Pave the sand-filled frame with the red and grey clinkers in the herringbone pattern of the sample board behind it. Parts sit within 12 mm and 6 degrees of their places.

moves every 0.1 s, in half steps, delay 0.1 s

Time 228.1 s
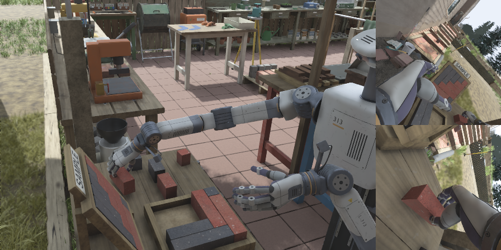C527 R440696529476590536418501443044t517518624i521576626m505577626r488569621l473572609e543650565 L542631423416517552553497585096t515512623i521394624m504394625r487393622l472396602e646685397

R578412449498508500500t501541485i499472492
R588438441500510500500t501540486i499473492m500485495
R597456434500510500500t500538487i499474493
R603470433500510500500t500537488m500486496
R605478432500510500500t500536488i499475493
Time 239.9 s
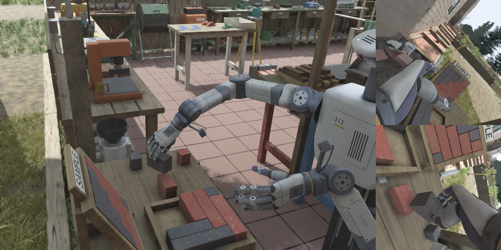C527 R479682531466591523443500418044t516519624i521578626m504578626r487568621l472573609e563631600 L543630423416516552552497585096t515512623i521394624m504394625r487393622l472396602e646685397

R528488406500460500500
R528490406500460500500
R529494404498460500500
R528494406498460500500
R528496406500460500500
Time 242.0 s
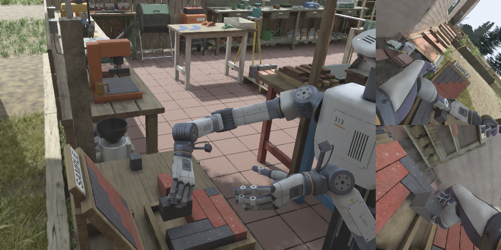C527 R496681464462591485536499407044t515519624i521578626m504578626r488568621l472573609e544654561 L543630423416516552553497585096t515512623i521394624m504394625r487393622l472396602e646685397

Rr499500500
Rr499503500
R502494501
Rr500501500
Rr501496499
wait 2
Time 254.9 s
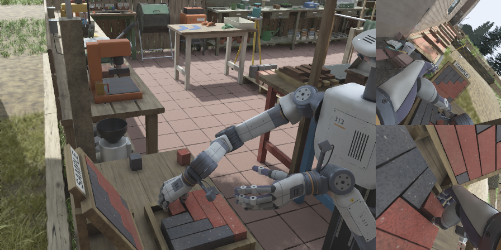C527 R494703483498590544409516463044t514518624i522576626m504577626r488567621l472572609e549669546 L543630423416516552553497585096t515512623i521394624m504394625r487393622l472396602e646685397

Rr500499500
Rt503535489i499477494r500503501
R500496500
hold
Rr500499500
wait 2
Rt503535489i498477494r500502500
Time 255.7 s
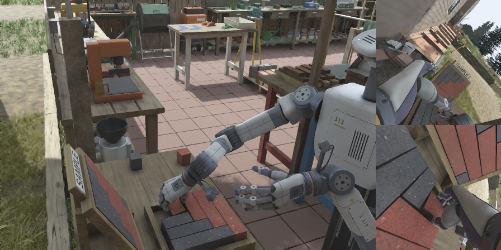C527 R494703483498590544409516463044t514518624i522576626m504577626r488567621l472572609e549669546 L543630423416516552553497585096t515512623i521394624m504394625r487393622l472396602e646685397

hold
hold
R502500500t502525494i500483497m500490498r500499500
Rt500508499i500495499m500497499r500499500
Rt500499500i500501500m500501500r500501500l500501500
Rt500496500i500503500m500503500r500504500l500504500
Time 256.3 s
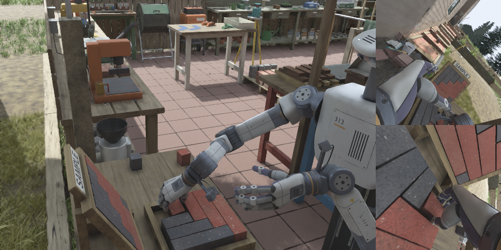C527 R494703483498590544409516463045t515518624i521577626m504577626r488568621l472572609e549669546 L543630423416516552553497585096t515512623i521394624m504394625r487393622l472396602e646685397

Rt500493500i500505500m500505500r500507500l500507500
Rt501492500i500505500m500505500r500511500l500509500
Rt501493500i500502500m500503500
Rt501493500i500498500m500498500
R502500501t501491500i500499499m500498499r500504500l500503500
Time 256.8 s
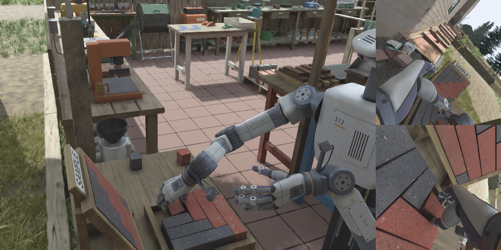C527 R494703483498590544409516463052t514516624i521583626m504584626r488580621l473582609e549669546 L543630423416516552553497585096t515512623i521394624m504394625r487393622l472396602e646685397

R502498501t502490500
R502494501t502488500i500502500m500502500r500503500l500503500
R502488501t501488500l500502500
R502478501t501488500
R501466506t501489500
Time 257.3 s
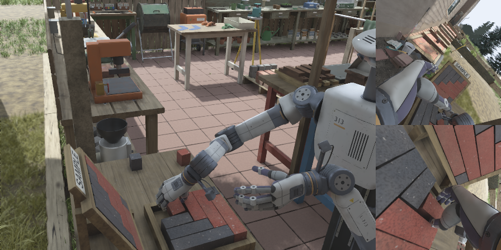C527 R494702483498590544409516462056t515512624i521583625m504583625r488583621l472585609e549668546 L543630423416516552553497585096t515512623i521394624m504394625r487393622l472396602e646685397

R494456516t500502500i500501500r500501500l500501500
R476462543500500502500t499506501
R460472570499500502500t499504501i499500500
R451486591499500504500t499503500i500501500m500501500
R449494600497502505500r500501500
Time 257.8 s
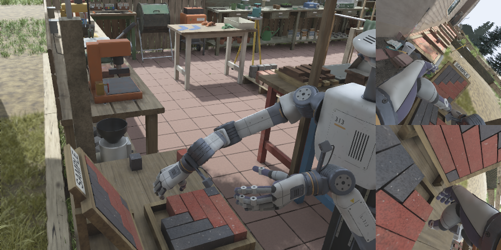C527 R490693490497590544409515462061t515508625i521584625m504584626r488584621l472587609e547665552 L543630423416516552553497585096t515512623i521394624m504394625r487393622l472396602e646685397

R447500600497502505500
R447500600497500505500
R447500598499500504500e513470569
R445500601499502504500m500501500l500501500
R447500598499502504500
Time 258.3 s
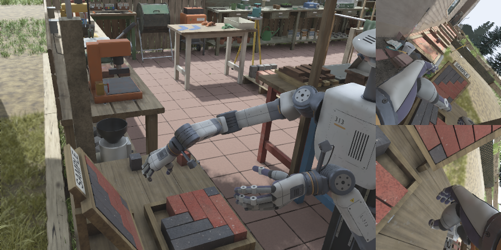C527 R477692515493590542408511463061t515509624i521585625m504584626r488585621l472587609e550659570 L543630423416516552553497585096t515512623i521394624m504394625r487393622l472396602e646685397

R447500600497500505500t500499500i500501500r500501500
R447500600498500507500
R447500600498502507500
R447500598
R445500601499500504500
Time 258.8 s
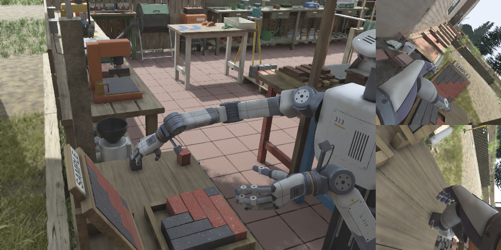C527 R463692540490591541407506464062t515508624i521585625m504585626r488586621l472588609e554653582 L543630423416516552553497585096t515512623i521394624m504394625r487393622l472396602e646686397

R446502596498500507500
R448502598
R456510586499502504500
R463518567499500504500
R475524541499500504500
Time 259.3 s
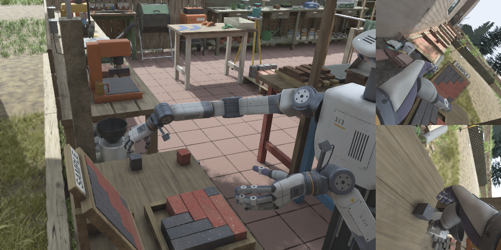C527 R449694566487591539407502464062t515508624i521585625m504585626r488586621l472588609e554649585 L543630423416516552553497585096t515512623i521394624m504394625r487393622l472396602e646686397

R487524522
R496518507
R500512502
hold
hold
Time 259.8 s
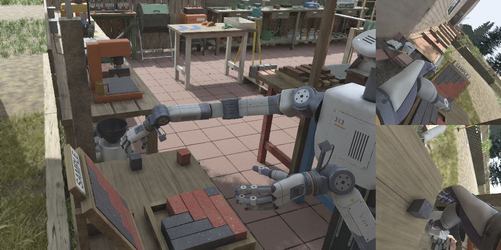C527 R446698571485591539407500464062t515508624i521585625m504585626r488586621l472588609e554650584 L543630423416516552553497585096t515512623i521394624m504394625r487393622l472396602e646686397

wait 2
R500502500
R500514500500502500500
R500528500
R500538500500502500500
R500540500
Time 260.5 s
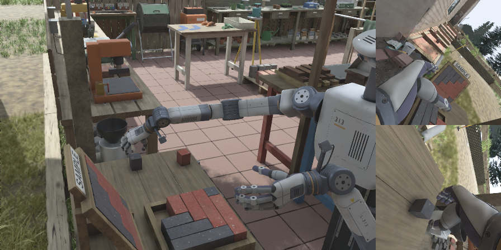C527 R447702571486591539406500465062t515508624i521585625m504585626r488586621l472588609e554652583 L543630423416516552553497585096t515512623i521394624m504394625r487393622l472396602e646686397

R500534500
R500524500t500501500r500498500l500498500
R500512500t500507500i500497500m500498500
R500510500t500502500i500498500
Rt500508500i500496500m500497500
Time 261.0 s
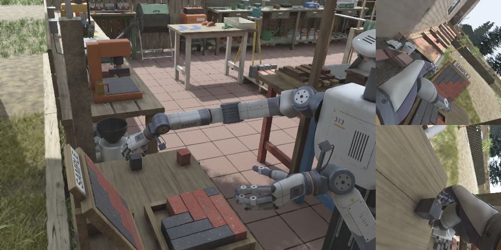C527 R446708571486591539406500465060t515510624i521585625m504585626r488584621l473586609e555654581 L543630423416516552553497585096t515512623i521394624m504394625r487393622l472396602e646686397

Rt500498500i500499500m500499500
Rt500498500
Rt500510500i500489500m500488500r500488500l500488500
Ri500488500
Ri500489500m500489500r500488500l500490500
